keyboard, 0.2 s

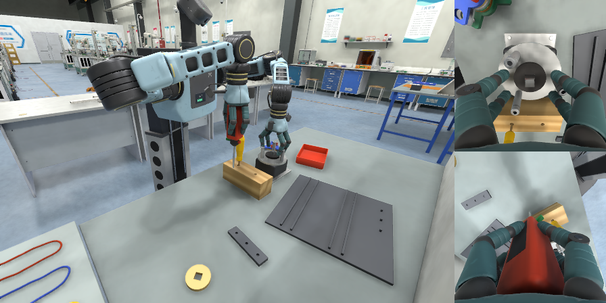R 29 220 605, 1 100 1, -24 -1 97, 16, tips 19 -15 129, 19 17 130, -19 19 131, -19 -17 130. L 198 361 766, 0 100 1, 68 0 -73, 58, tips 18 37 131, 19 -37 131, -19 -39 131, -19 38 131. Base. Camera 476, 1 44 90, 100 -2 0

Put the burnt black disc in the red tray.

R> x15 L> f12 x9 thumb 0 -4 0 index 0 6 0 middle 0 5 0 ring 0 -6 0
